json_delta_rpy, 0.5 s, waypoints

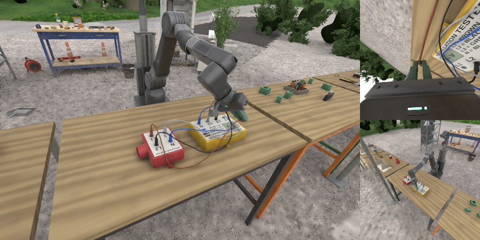R 726 145 156, 24 66 -71, -83 -24 -51, 11. Base. Camera 1113 -337 506, -74 38 -56, 42 90 6

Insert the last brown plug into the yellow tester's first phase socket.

{"arm": {"position": {"x": -62.1, "y": 19.4, "z": 40.8}, "rotation": {"roll": -25.7, "pitch": -21.5, "yaw": 16.0}, "grip": 0.00}, "base": {"forward": 0.0, "left": -0.1, "turn_left": 0.0}}
